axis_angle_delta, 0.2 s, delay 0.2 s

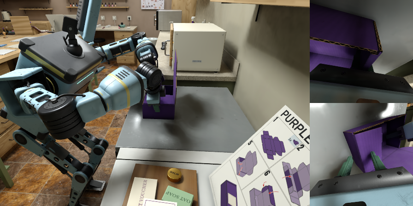R 565 -99 83, 7 53 -85, -10 85 52, 54. L 557 124 20, 38 5 -92, -10 99 1, 9. Base. Camera 681 -839 491, -15 87 -48, 99 17 0

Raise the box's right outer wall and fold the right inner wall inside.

right position: -0.2 2.2 -0.8; rotation: -0.94 -0.31 -0.12 14.4; gripper: 5.4
left position: 0.1 0.1 -1.3; rotation: 0.75 0.62 0.22 1.1; gripper: 0.7
base: 0.0 0.0 0.0
